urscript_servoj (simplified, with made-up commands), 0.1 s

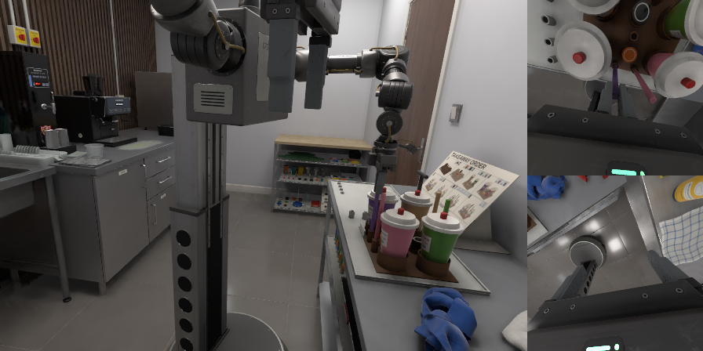R joints -9 125 11 117 -73 30 127, 372 -513 460, 0 0 -100, 0 -100 0, 110. L joints 96 13 -118 106 -62 -2 15, 466 115 194, 0 0 -100, 25 -97 0, 11. Torso joints 901. Base. Camera 462 -822 463, -37 89 -27, 92 39 5
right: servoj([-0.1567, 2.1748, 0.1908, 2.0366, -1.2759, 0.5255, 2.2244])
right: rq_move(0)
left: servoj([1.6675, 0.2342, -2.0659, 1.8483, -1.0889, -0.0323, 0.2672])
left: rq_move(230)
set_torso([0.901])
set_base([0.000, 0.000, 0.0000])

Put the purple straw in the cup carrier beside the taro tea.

right: servoj([-0.1557, 2.1742, 0.1902, 2.0372, -1.2764, 0.5253, 2.2243])
left: servoj([1.6520, 0.2315, -2.0715, 1.8379, -1.0823, -0.0454, 0.2601])
left: rq_move(239)
set_base([0.000, 0.000, 0.0003])
